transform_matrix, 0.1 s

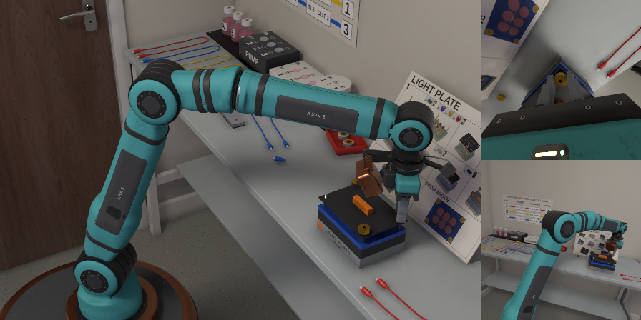R 665 -460 113, 0 0 -100, -46 -89 0, 24. Base. Camera -117 -1504 1110, 30 77 -56, 93 -37 -2
matrix: 0.889 -0.457 -0.001 0.665 -0.457 -0.889 0.001 -0.460 -0.001 0.000 -1.000 0.113; gripper: 0.024
base: 0.000 0.000 0.000

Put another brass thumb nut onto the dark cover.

matrix: 0.916 -0.402 -0.002 0.665 -0.402 -0.916 0.002 -0.460 -0.002 -0.001 -1.000 0.112; gripper: 0.039
